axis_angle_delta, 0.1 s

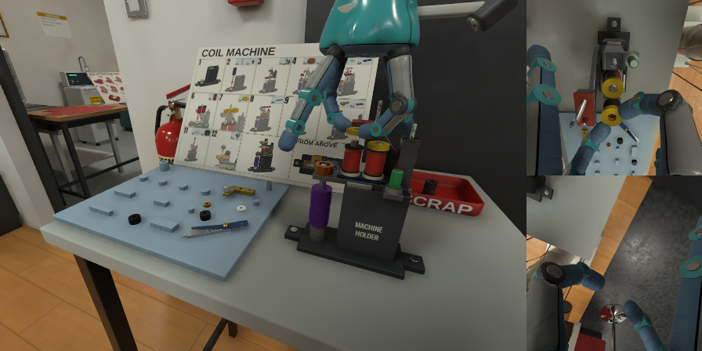R 404 -240 244, 0 -1 -100, -34 -94 1, 30, tips 0 -21 111, 94 0 111, 0 22 111, -93 0 111. L 430 39 152, -1 -1 -100, -69 -72 1, 16, tips 0 15 111, 82 0 119, 0 -15 111, -81 0 120. Base. Head 22 24. Camera 162 34 216, 85 34 -41, 37 -93 0

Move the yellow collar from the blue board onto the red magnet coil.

right position: 0.0 0.0 0.0; gripper: 3.0; thumb: 0.0 0.0 0.0; index: 0.3 0.0 -0.3; middle: 0.0 0.0 0.0; ring: -0.3 0.0 -0.3
left position: 0.0 0.1 -0.2; gripper: 0.1; thumb: 0.0 -0.4 -0.2; index: 0.4 0.0 -0.3; middle: 0.0 0.6 -0.3; ring: 0.0 0.0 0.0
base: 0.0 0.0 0.0
